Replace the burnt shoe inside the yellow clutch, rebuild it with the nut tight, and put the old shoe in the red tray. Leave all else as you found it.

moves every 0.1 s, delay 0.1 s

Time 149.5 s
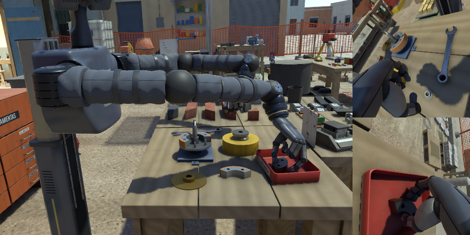C517 R576600442467592482577516438036t515522624i523573625m507572625r490540565l479539558e500538433 L554584526500600500569500572015t517474606i517432607m506456574r490459566l479462559e508536583

R500483499i501505501l500500501e500496496
R498471500500496500500i500499500e500488485
R493464500500490500500i500495500e497481471
R489469500500484500500e494480463
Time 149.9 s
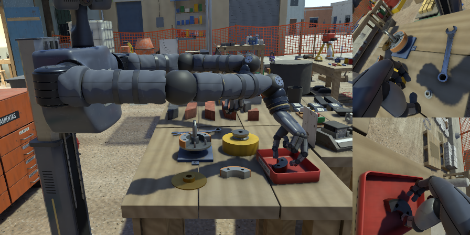C517 R576593442467592481579516440038t515522624i524578626m507572625r490540566l479539560e500535430 L554585526500600500569500572015t517474606i517432607m506456574r490459566l479462559e508536583

R486481500501480500500i500497500
R483493501501477501500
R483496501500476501500
R483497501500476500500
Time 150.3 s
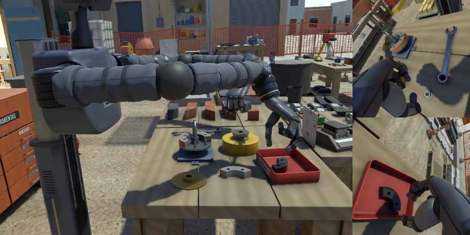C517 R571584441474592472593516466036t515521624i524573626m507572625r490540566l479539560e497529413 L554585526500600500569500572015t517474606i517432607m506456574r490459566l479462559e508537583

R483498501500476500500
R483499500500476501500e486495472
R484500500501477501500
R484499500501477500500
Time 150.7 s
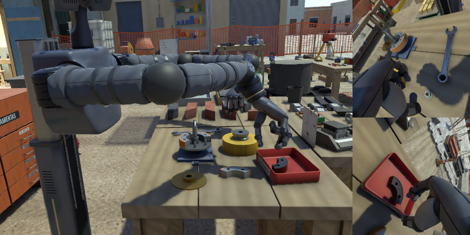C517 R563583441487592464598516506036t515521624i524573626m507572625r490540566l479539560e490527396 L554585526500600500569500572015t517474606i517432607m506456574r490459566l479462559e508537583

R483500500500476500500
R483500499500476501500
R484500499501476501500
R484501499501476500500
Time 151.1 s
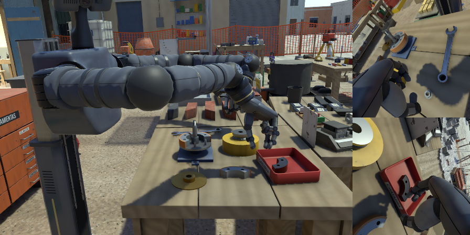C517 R557583441499592461591517537036t515521624i524573626m507572625r490540566l479539560e485528387 L554585526500600500569500572015t517474606i517432607m506456574r490459566l479462559e508537583

R484501499500477500500e483501480
R484501499500477500500e484499483
R483501499500476500500
R483502498500476501500
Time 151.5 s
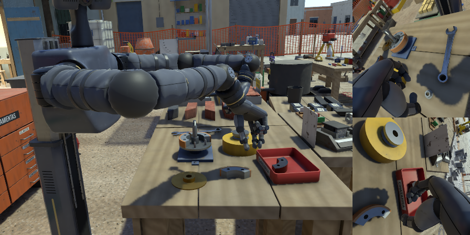C517 R551583440513592464572516567036t515521624i524573626m507572625r490540566l479539560e478529379 L554584526500600500569500572015t517474606i517432607m506456574r490459566l479462559e508536583

R484501498500476501500
R485503499500477500500
R485503499500478500500
R487502498500480501500
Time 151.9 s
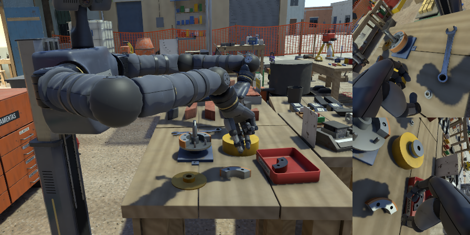C517 R543584440526592471540517590036t515521624i524573626m507572625r490540566l479539560e470531371 L554584526500600500569500572015t517474606i517432607m506456574r490459566l479462559e508537583

R490501499500485501500
R494501499500491500500
hold
hold
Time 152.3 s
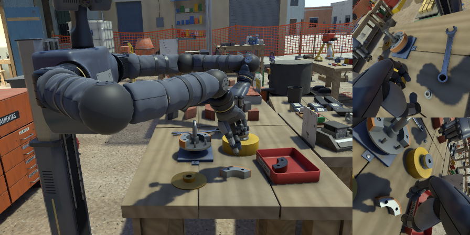C517 R539585439531592477521517596036t515521624i524573626m507572625r490540566l479539560e468533369 L554585526500600500569500572015t517474606i517432607m506456574r490459566l479462559e508537583

hold
R500510501t500501500i500498500m499499500
R499521501t501507499i499495499m499496499r500500499l500500499
R498523501500499500500t500501500i500498500m500499500r500500501l501500500e500506500
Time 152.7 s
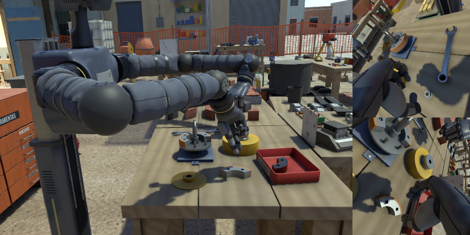C517 R540586439531592477521517596036t515522624i524572626m507572625r490540566l479539560e468533369 L554585526500600500569500572015t517474606i517432607m506456574r490459566l479462559e508537583

R499519501t501508499i500495499m500496499r500500499l500500499
R499517501t500499500i501500500m500500501r500500501l500500501
R499517500t500504500i500498500m500497500r500500499l500500499
R500515500t499497501i500502501m500501501r500500501l500500501
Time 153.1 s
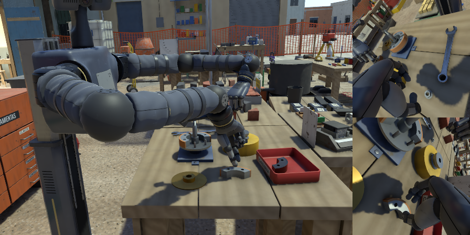C517 R539596440531592477520517596025t516528623i524567625m506568625r490540565l479539559e468536370 L554585526500600500569500572015t517474606i517432607m506456574r490459566l479462559e508537583

R500513500m500501500
R500508500
Rt500499500
Ri500501500
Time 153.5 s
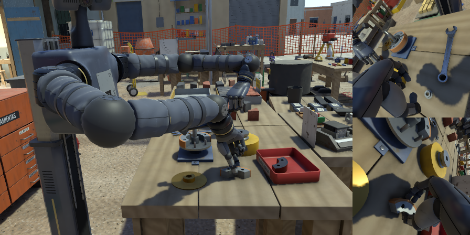C517 R539601440531592477520517596029t515525624i524568626m506569625r490540566l478539560e469539370 L554585526500600500569500572015t517474606i517432607m506456574r490459566l479462559e508537583

hold
Rt500505500i500496500m500496500
R499501498i500495500m500495500
R499501497t501500500i500495500m500495500
Rt500498500i500499500m500495500
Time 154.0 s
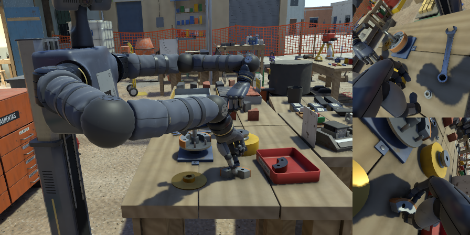C517 R539601439531592477520517596023t515527625i524565626m506565625r490540566l478539560e468539370 L554585526500600500569500572015t517474606i517432607m506456574r490459566l479462559e508537583

Rm500495500
Rm500497500
Rt501509498i500496499m500497498r500500499l501500499
Rt502517496i499492498m500495497r500500497l501500497
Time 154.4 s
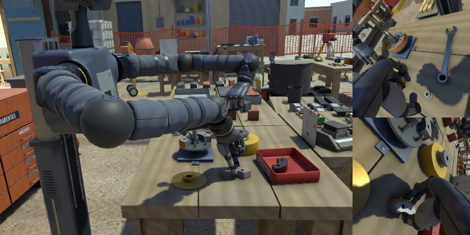C517 R539601439531592477520517596022t515525624i524563625m506562625r490540566l479539560e468539370 L554585526500600500569500572015t517474606i517432607m506456574r490459566l479462559e508537583

R500498500t502522494i499490497m500492496
R500485500t501514496i499494498m500494497r500500497l501500497
R500471501500502500500r500500497l501501497
R498462504500510500500t501514496i499492498m499493497r500500497
